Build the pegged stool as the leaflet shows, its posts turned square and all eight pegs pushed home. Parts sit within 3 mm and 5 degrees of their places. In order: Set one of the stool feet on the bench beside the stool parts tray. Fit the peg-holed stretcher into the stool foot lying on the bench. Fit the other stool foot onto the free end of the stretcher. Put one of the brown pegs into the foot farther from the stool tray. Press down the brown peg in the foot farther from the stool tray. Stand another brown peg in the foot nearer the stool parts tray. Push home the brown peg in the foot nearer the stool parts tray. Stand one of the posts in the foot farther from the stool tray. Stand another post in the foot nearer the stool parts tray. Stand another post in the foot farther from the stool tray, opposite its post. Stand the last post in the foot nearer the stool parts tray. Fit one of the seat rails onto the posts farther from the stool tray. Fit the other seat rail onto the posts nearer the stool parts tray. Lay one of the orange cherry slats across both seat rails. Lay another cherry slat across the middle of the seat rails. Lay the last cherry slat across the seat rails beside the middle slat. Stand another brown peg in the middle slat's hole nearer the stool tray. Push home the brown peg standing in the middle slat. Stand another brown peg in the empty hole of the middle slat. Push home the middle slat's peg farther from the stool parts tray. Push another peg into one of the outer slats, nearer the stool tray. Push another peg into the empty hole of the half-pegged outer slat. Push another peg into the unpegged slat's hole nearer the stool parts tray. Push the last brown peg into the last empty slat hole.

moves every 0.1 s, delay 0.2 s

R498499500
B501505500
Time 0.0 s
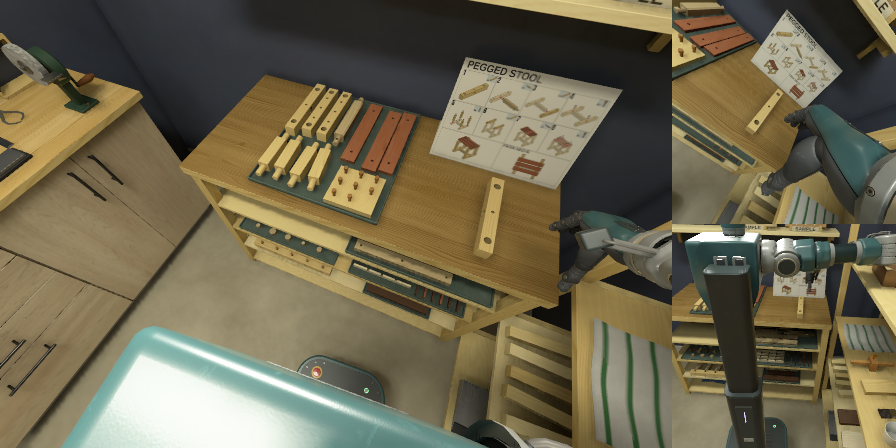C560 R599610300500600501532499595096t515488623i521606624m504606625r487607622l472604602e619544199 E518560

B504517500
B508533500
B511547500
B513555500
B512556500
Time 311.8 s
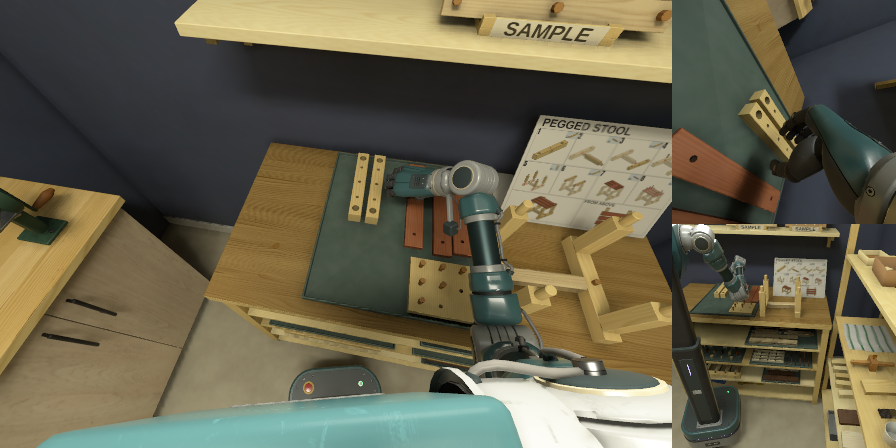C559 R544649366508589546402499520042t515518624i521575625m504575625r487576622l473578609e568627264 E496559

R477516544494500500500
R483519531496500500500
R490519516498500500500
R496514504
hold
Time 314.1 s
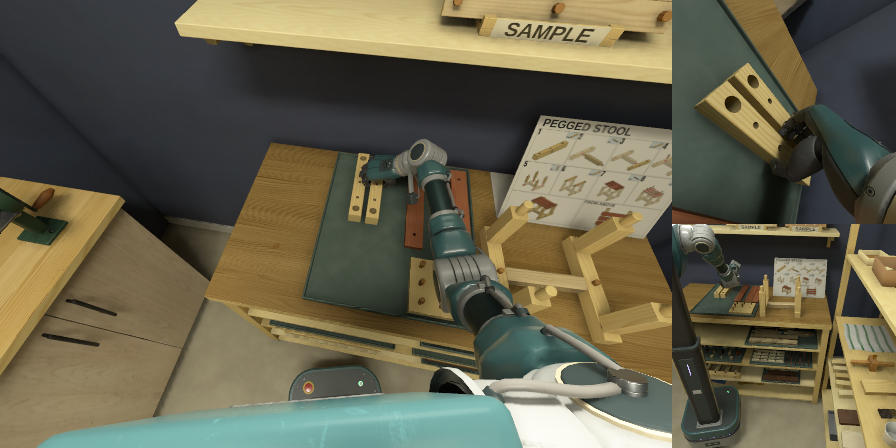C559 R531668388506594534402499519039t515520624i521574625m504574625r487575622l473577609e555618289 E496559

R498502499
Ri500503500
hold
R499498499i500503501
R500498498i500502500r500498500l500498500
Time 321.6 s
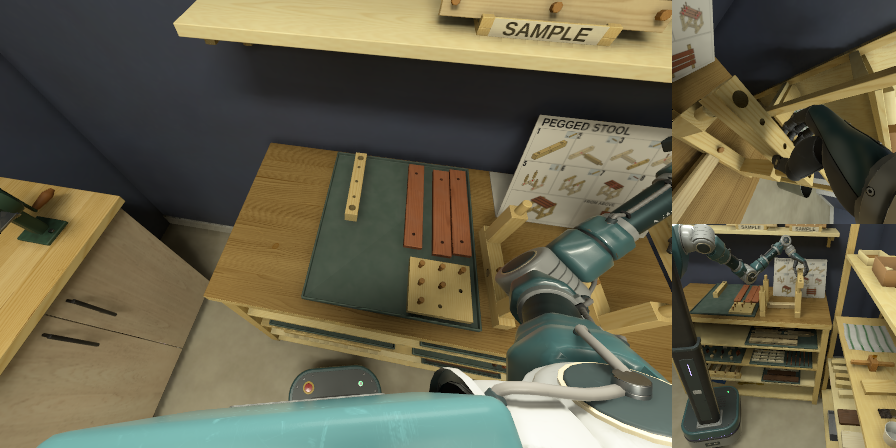C559 R666619306494594468599501485032t515527623i521573625m504574625r488570622l473571609e580608285 E496559

R499499498
Rr500497499
hold
hold
R496498502499500500500r500495499
R495498504498499500500
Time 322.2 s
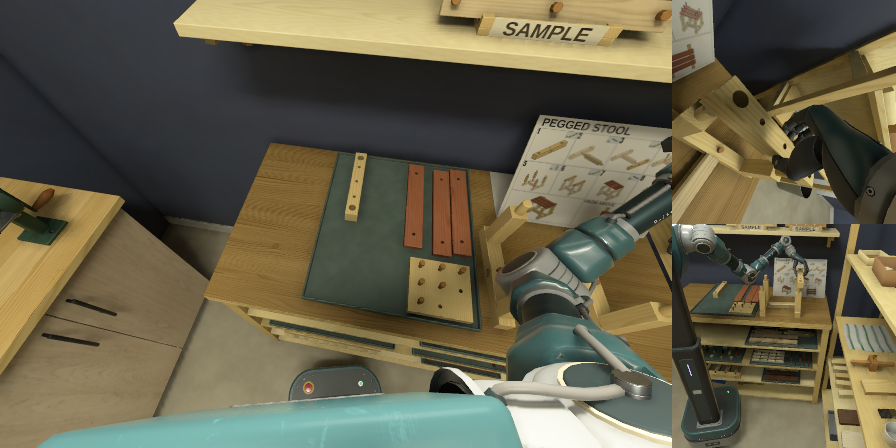C559 R666619306494594468599501485032t515527624i520573625m504574625r487570622l473571609e580608285 E496559

R494501505497499500500
R495503503497499500500
hold
hold
R499499499
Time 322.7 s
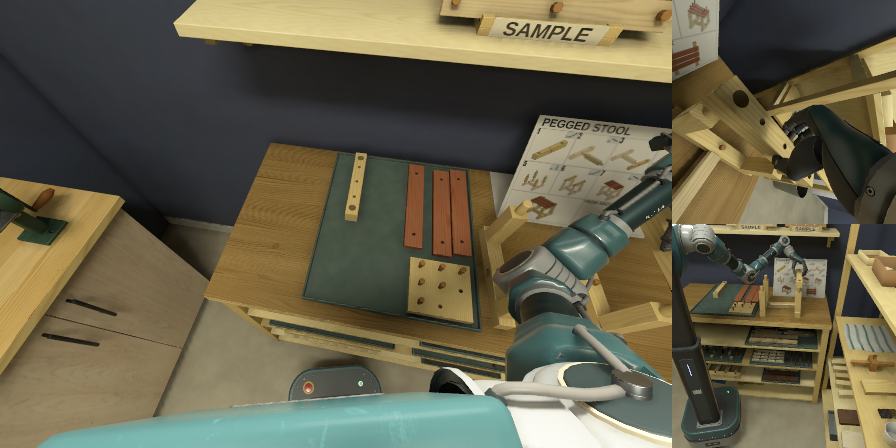C559 R664620308494593464599501486032t515527624i520573625m504574625r487569622l473571609e580608285 E496559

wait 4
R499501499
R499503499
R498505499
R498504499
R498504499
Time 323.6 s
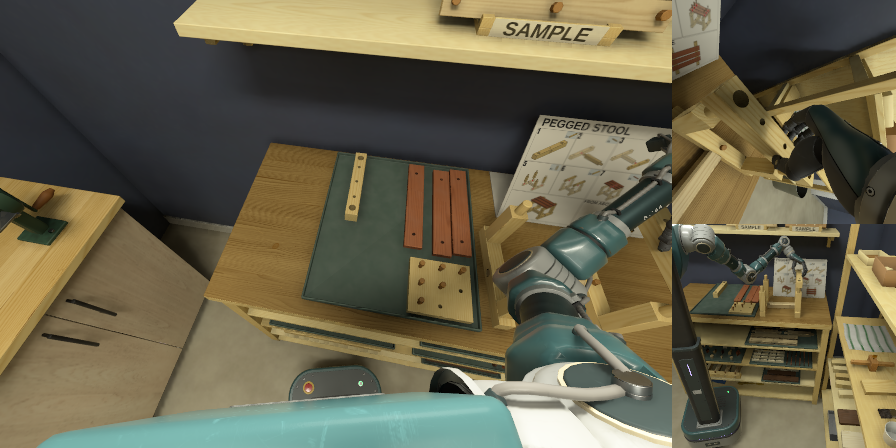C559 R665621308494593464599501486032t515527624i520573625m504574625r487569622l473571609e580609285 E496559

R499504499
R499505499
R499505499
R499505499
R499504498
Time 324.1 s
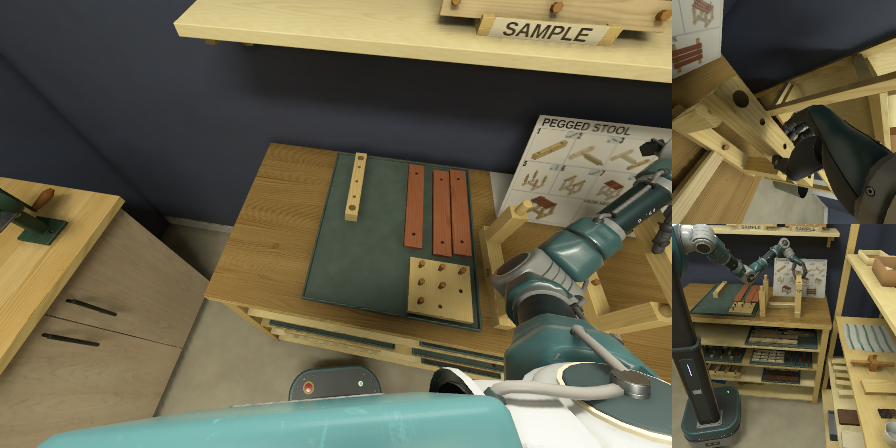C559 R664624308494593464599501486032t515527624i520573625m504574625r487569622l473571609e579610285 E496559

R499504498
R499504498
R498505499
R498505499
R499505499
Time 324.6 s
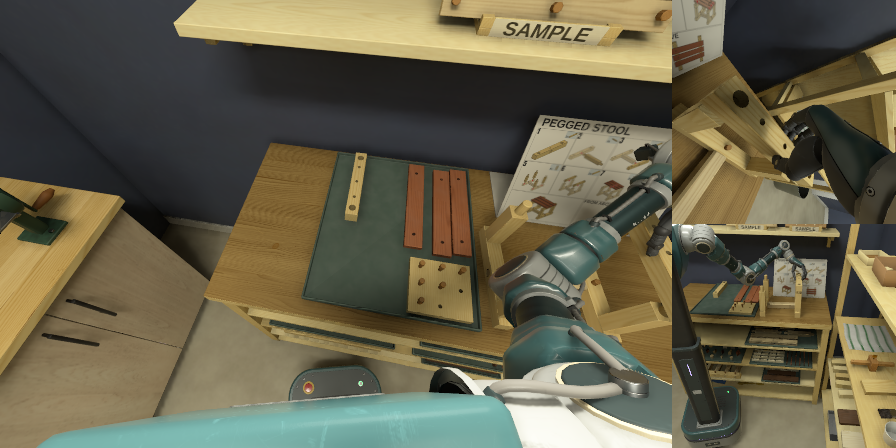C559 R665627308494593464599501486032t515527624i520573625m504574625r487569622l473571609e578611284 E496559

R499504499
R499504499
R499504499
R499504498
R498504498
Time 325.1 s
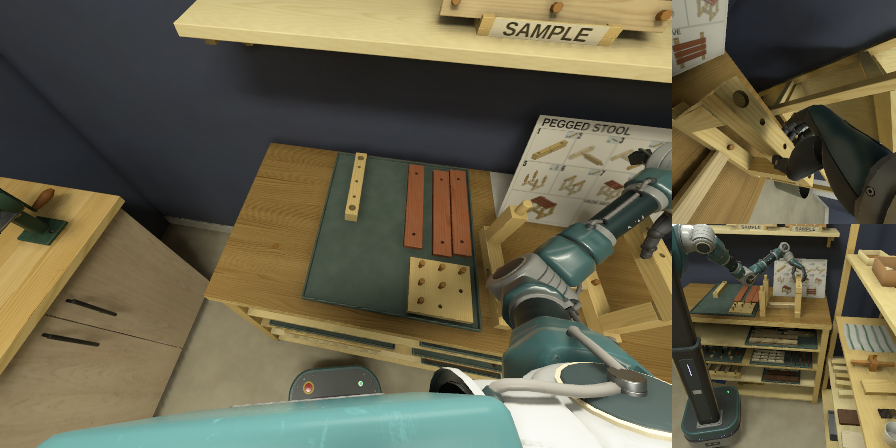C559 R664630308494593464599501486032t515527624i520573625m504574625r487569622l473571609e578611284 E496559

R498503499
hold
hold
R499499499500500500500
hold
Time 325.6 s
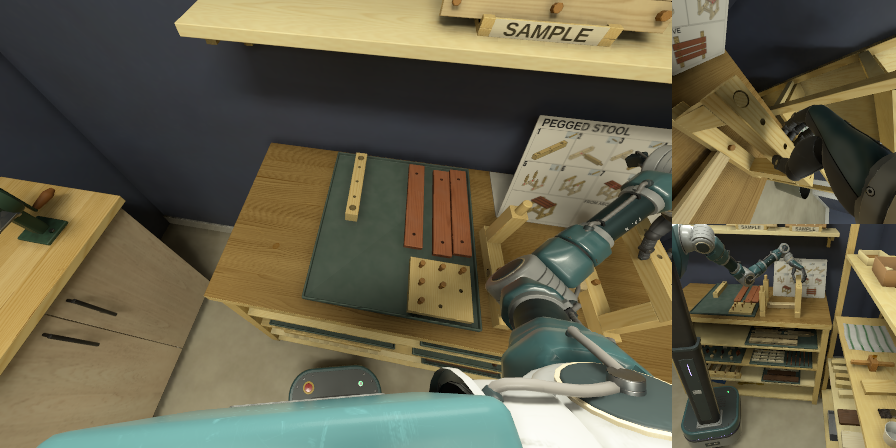C559 R665631308495593464599500486032t515527624i520573625m504574625r487569622l473571609e578612284 E496559

hold
Rt503534486i500477493r501496499
hold
hold
R499499499
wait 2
Rt502527491i500482495m500491497r500497499
Rt501509498i500494499m500497499r500499500
Rt500499500i500501500m500501500r500501500l500501500
Rt500499500i500502500r500502500l500502500
Rt500499500i500502500m500502500r500503500l500503500
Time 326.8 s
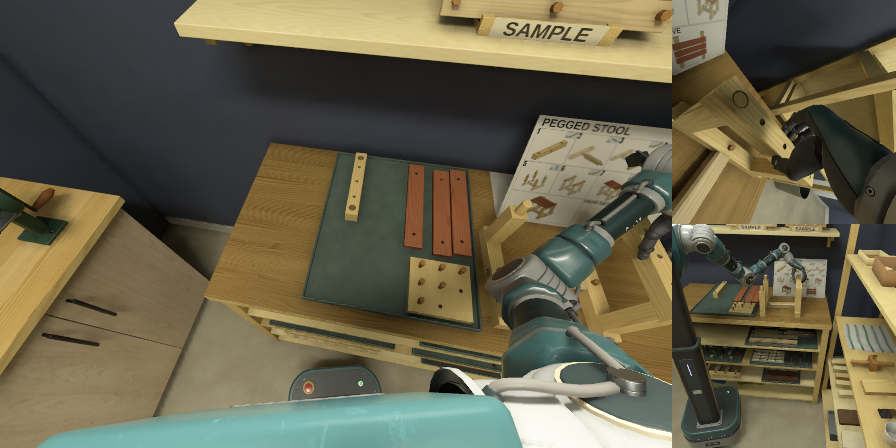C559 R665631308495593464599500486034t515525624i521573625m504574625r487569622l473571609e578612284 E496559

Rt500499500i500502500m500502500r500503500l500503500
Rt500497500i500503500m500504500r500504500l500504500
Rt500496499m500502500
R499498498i500501500m501500500r500503500l500503500
R499491498t500496500i500498500m500498500r500502500
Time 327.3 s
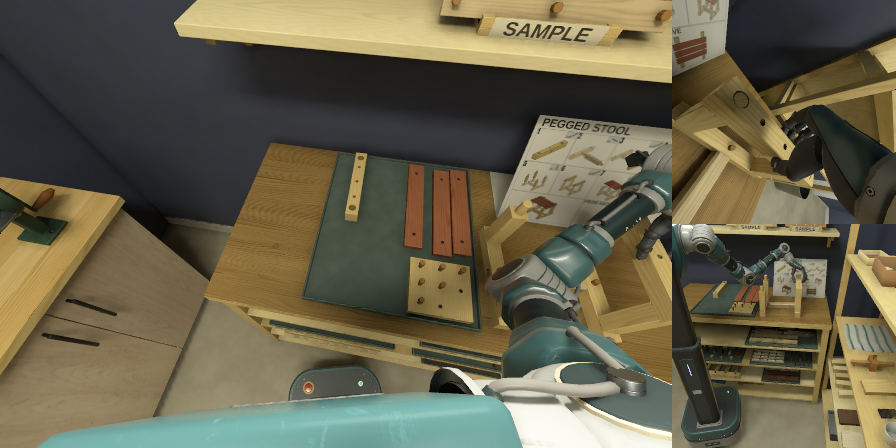C559 R665631308495593464599500486041t515522624i521577625m504578625r487574622l473576610e578612283 E496559

R497483499500499500500t500498501m500497500r500501500
R492475503500496499500t501504501i500498500m500499500
R485473507501491498500t500500501m500499500
R476478511501486497500
R470487513501482496500
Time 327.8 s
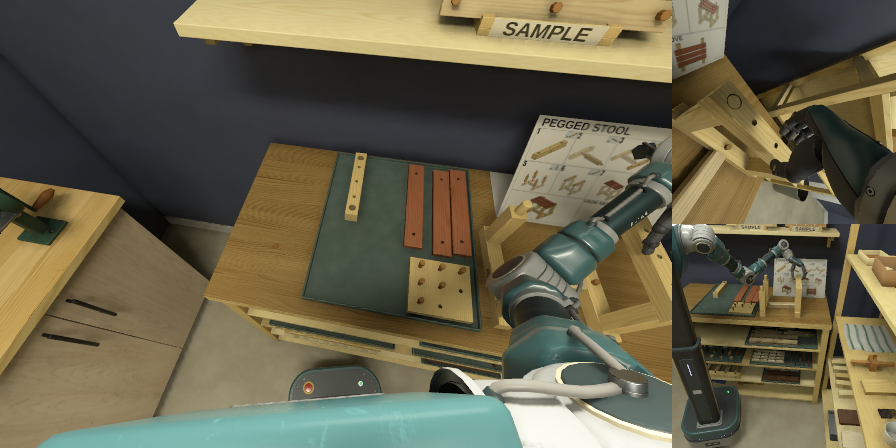C559 R663624309497593463599500490041t515520624i521576625m504576625r487576622l473578610e578611284 E496559

R467493514500480496500
R467495515501480496500
R468495515501480497500
R468495515501480496500
R468495515500480496500
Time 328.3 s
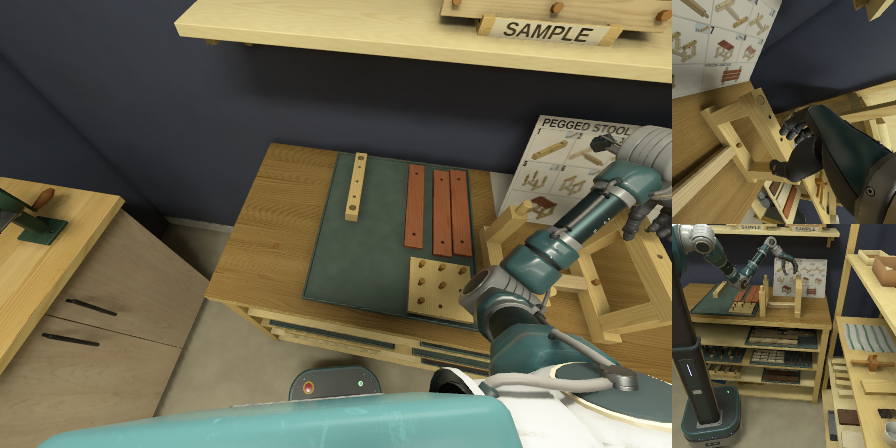C559 R650618317514593467597492521042t515519625i521576625m504576625r487576622l473578610e568619281 E496559

R467496514500480496500
R467496515501480497500
R467498515501480497500e489511484
R467500515501480497500e500511477
R466502515500480497500e503510475
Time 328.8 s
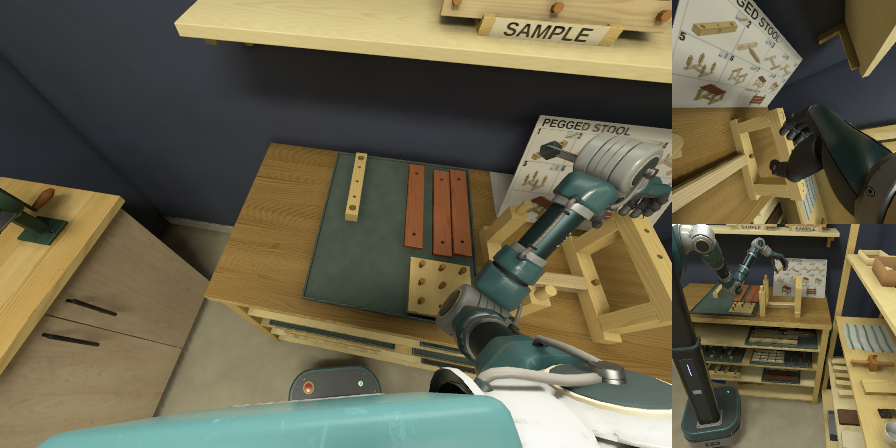C559 R635616325531592476583486553042t515519625i521576625m504576625r487576622l473578610e558626275 E496559

R465503515500480497500e499508479
R464504516500480497500e502507479
R463506517500479498500e508506477
R465507517499479498500e508504479
R465508517499480498500
